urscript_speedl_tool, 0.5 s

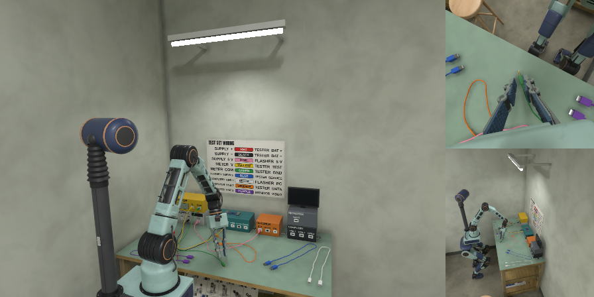R -23 707 1256, 14 93 -35, -92 0 -38, 20. Base. Camera 1510, 0 15 99, 100 3 0

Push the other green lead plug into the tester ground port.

speedl(in_tool([-0.023, 0.000, 0.062, 0.01, 0.00, -0.01]), a=5)
rq_move(218)
set_base([0.000, 0.000, 0.000])
